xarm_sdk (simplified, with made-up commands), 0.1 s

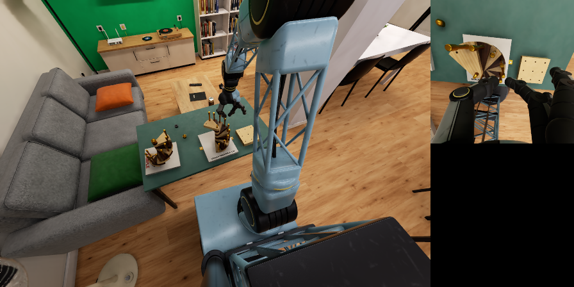R 605 -48 1013, 0 0 -100, 17 -99 0, 11, tips 0 -19 175, 30 103 172, 0 15 178, -30 103 172. Base. Camera 8 185 1639, 54 -14 -83, -25 -97 0
arm.set_servo_cartesian([605.1, -48.5, 1012.7, 179.8, 0.0, 9.9])
arm.set_gripper_position(61)
arm.move_thumb(0.0, -18.9, 175.4)
arm.move_index(30.3, 103.2, 172.0)
arm.move_middle(0.0, 15.3, 178.0)
arm.move_ring(-30.3, 103.2, 172.0)
base.move(0.0, 0.0, 0.0)

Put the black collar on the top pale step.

arm.set_servo_cartesian([626.2, -14.1, 1049.2, 179.8, 0.0, 9.6])
arm.set_gripper_position(243)
arm.move_thumb(0.0, -34.3, 175.4)
arm.move_index(30.3, 119.9, 160.8)
arm.move_middle(0.0, 32.2, 178.0)
arm.move_ring(-30.3, 123.3, 158.0)
base.move(-0.2, 0.0, 0.0)
